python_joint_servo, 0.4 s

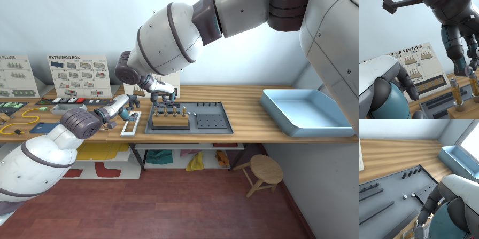R joints 145 3 -121 93 94 -92 149, 717 74 155, 1 1 -100, 40 -92 0, 0, tips 24 43 133, 27 70 136, 9 55 79. L joints 42 51 -14 128 33 -45 43, 703 217 134, 45 -39 -80, -86 7 -51, 10, tips 24 -36 133, 26 -80 135, 9 -54 93. Torso joints 391. Base. Head 0 45. Camera 232 0 543, 71 0 -71, 0 -100 0
right.servo_j([2.534, 0.053, -2.119, 1.630, 1.648, -1.603, 2.596])
right.gripper.move(0.000)
right.move_thumb(0.024, 0.043, 0.133)
right.move_index(0.027, 0.070, 0.136)
right.move_middle(0.009, 0.055, 0.079)
left.servo_j([0.727, 0.893, -0.249, 2.235, 0.584, -0.790, 0.753])
left.gripper.move(0.010)
left.move_thumb(0.024, -0.036, 0.133)
left.move_index(0.026, -0.080, 0.135)
left.move_middle(0.009, -0.054, 0.093)
torso.move(0.391)
base.move(0.000, 0.000, 0.000)
head.move(0.000, 0.786)

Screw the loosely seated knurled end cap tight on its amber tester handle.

right.servo_j([2.466, 0.006, -2.090, 1.456, 1.839, -1.766, 2.857])
right.move_thumb(0.025, 0.050, 0.130)
right.move_index(0.028, 0.065, 0.132)
left.servo_j([0.725, 0.894, -0.249, 2.234, 0.586, -0.786, 0.752])
left.gripper.move(0.011)
